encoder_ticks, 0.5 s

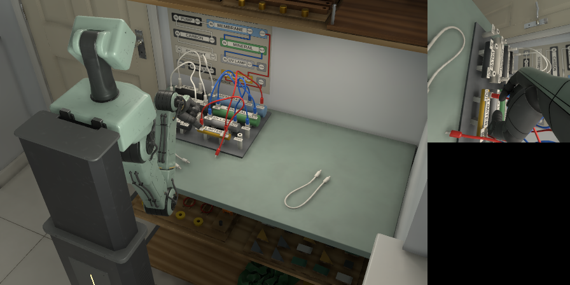R joints -15 14 135 -11 -103 -52, 572 68 136, 38 -51 -77, 71 70 -11, 12, tips 22 34 129, 23 79 130, 8 52 89, -13 48 79. Torso joints 557. Base. Camera -666 -653 1249, 67 36 -65, 44 -90 -4
1876,2207,3590,1928,872,1461,12,22,34,129,23,79,130,8,52,89,-13,48,79,557,0,0,2048

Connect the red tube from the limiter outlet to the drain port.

2096,2127,3634,2312,919,1268,12,22,35,129,23,78,130,8,52,89,-13,48,80,557,0,0,2048
